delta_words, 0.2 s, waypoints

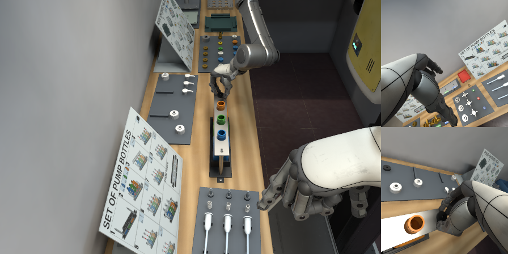R 87 766 957, 0 100 0, -70 0 72, 22, tips 15 30 134, 25 68 135, 6 67 134, -11 47 60. L 145 372 225, 0 100 0, 100 0 -4, 74, tips 9 10 133, 16 -112 134, 6 -47 80, -11 -44 72. Base. Camera 1760, -3 70 71, 100 4 0

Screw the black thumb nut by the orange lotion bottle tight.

R left 2 up 4 ccw 42 open 11t499496500i500506500m500506500r500499505 L tipaway 0 close 1t500500500i500500501m500500500r500500500 B500501500
